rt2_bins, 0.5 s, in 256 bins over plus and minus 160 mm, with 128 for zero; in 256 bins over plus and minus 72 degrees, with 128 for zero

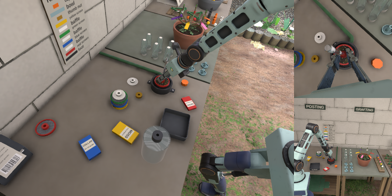R 528 -324 69, 40 -26 -88, -55 -84 0, 23. Base. Camera 468 301 666, 13 -62 -78, -95 -30 8

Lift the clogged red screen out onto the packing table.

0 128 128 200 128 128 128 230 128 128 128
